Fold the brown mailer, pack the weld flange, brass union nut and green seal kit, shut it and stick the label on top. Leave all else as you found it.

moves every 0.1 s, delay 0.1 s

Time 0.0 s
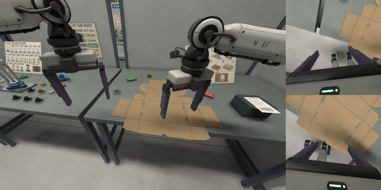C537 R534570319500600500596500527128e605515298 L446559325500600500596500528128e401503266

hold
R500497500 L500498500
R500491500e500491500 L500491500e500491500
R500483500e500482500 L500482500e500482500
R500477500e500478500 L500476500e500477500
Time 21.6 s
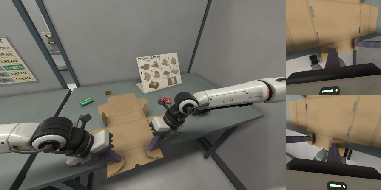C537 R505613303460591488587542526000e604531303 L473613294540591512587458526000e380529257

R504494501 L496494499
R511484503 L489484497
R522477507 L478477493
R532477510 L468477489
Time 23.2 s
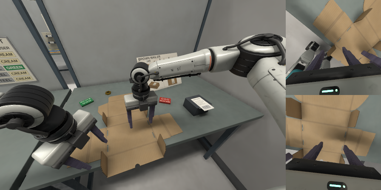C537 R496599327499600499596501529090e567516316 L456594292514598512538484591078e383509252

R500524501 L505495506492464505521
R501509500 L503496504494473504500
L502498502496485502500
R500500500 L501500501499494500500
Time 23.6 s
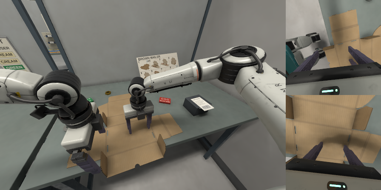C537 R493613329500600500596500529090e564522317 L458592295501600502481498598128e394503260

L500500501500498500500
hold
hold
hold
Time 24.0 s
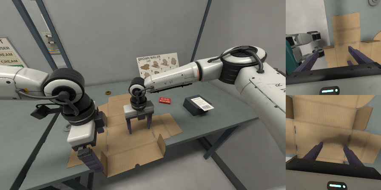C537 R494613329500600500596500529090e564522317 L458592295500600500471500596128e395503261

R499506500 L499510500
R499512501 L499521500
R499514501 L499531500
R500512500 L500535500e503513510
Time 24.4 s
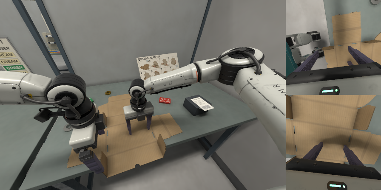C537 R493616329500600500596500529090e563523318 L458596295500600500471500596128e395505262

R500511499 L500532500e504511509
R500514499 L500525501
R500515499 L499515505
L498506508
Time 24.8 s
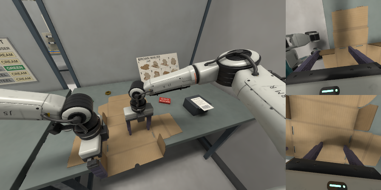C536 R493617330500600501596500529090e563524319 L458609296500600500471500596128e396510267

L497493510501500500500
L496482514503500500500
L494475520504500501500
L492474525505500502500
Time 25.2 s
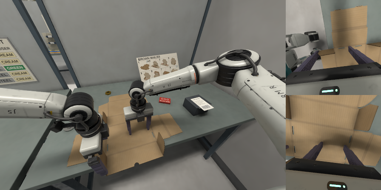C536 R493617330500600501596500528090e563524319 L457607298500600501472499596128e396510267

L490477531507500502500
L489481536508500502500
L488487538509500503500
L489494537509500503500e505495501
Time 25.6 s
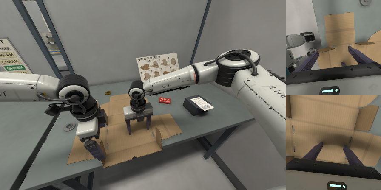C536 R493617330500600501596500527090e562524319 L454597308498600507472493596128e396507265

L489503533e505500504
L490510529
L492512522
L494511515
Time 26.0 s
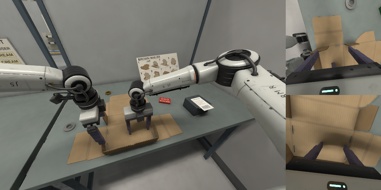C536 R493617330500600501596500528090e562524319 L450596321496599513472486595128e398507267

L496500511
L495490512501500501500
L492486525496500499500
L489490536490500497500
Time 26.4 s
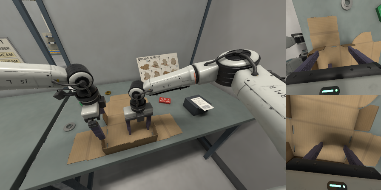C536 R493617330500600501596500528090e563524319 L449595326496599513472487595128e399509268

L491511530490500497500
L496535517495500498500
L498544507
L499539503500500500500
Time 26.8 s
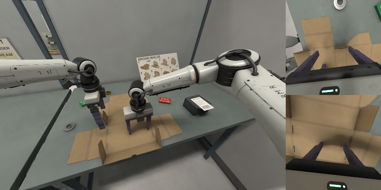C536 R493617330500600501596500528090e562524318 L445599337500600500471500596128e406518276

L502527497
L504517491
L505503487e498496498
L506491484495501498500e498491497
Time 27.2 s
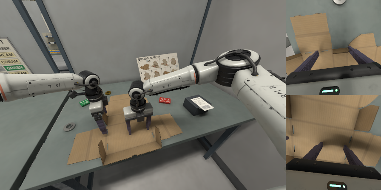C536 R493617330500600501596500528090e563524319 L445609339499600503471496596128e405522277

L507482480493501498500
L508478476492500498500
L510479471492500497500
L511481467491501497500
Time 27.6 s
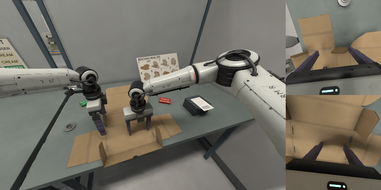C536 R493617329500600500596500530090e563524319 L447603332500600499471501596128e404518274

L511486465490501497500
L511493466490500497500
L510500467
L510507469
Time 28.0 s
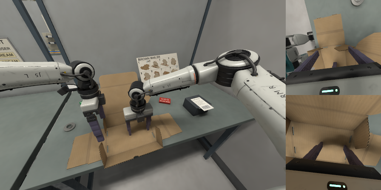C536 R493617329500600500596500529089e562524319 L451596319504599488472512595128e400514271

L508509476e495497495
L505510484e499498498
L502509491499500500500e499499499
L501509494502501501500e498499498
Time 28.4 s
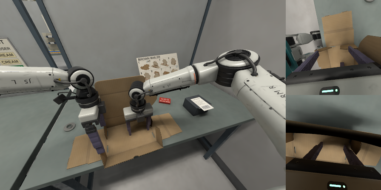C536 R493617330500600500596500529089e562524319 L454598310504599488471513595128e398512269

L501510496502501501500
L500510500502500501500
L497508508503500501500
L494506516505500501500
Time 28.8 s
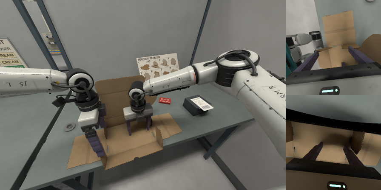C536 R493617330500600501596500529089e562524319 L454598308503599490472510595128e397511268

L493506522507500502500
L492507523508500503460
L494511516506500502460
L497513506503499501460
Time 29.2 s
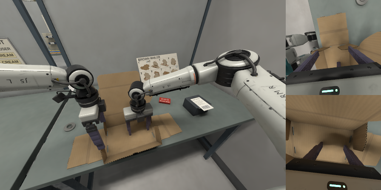C536 R493617330500600501596500529089e562524319 L452596315501600498472502596128e398511268

L499515500
L500515500501500500460
L500514500501500500464
L500512500
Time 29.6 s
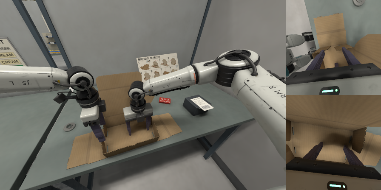C536 R493617330500600501596500529089e562524319 L452599317500600500472500596067e398511269

L500510500
hold
L499510499499500500500
hold
